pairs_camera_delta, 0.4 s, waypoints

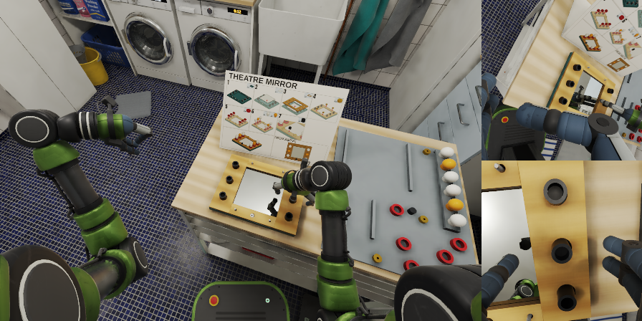R 177 117 788, 13 43 89, 94 23 -24, 87, tips 0 -54 146, 12 50 147, -12 50 147. L -238 -58 640, 46 13 88, 86 -32 -41, 30, tips 0 -27 116, 12 -74 147, -12 -73 147. Base. Head 0 57. Camera 792, 0 -54 -84

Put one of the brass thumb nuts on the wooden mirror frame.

R: position x=+0 y=-7 z=-10 rotation rx=-0.1 ry=+0.1 rz=-0.1 grip=-2 thumb thumb_x=+0 thumb_y=+2 thumb_z=+0 index index_x=+0 index_y=+0 index_z=+0 middle middle_x=+0 middle_y=+0 middle_z=+0 | L: position x=+0 y=+0 z=+0 thumb thumb_x=+0 thumb_y=+0 thumb_z=+0 index index_x=+0 index_y=+0 index_z=+0 middle middle_x=+0 middle_y=+0 middle_z=+0 | base forward=+0 left=+0 turn_left=+0.0
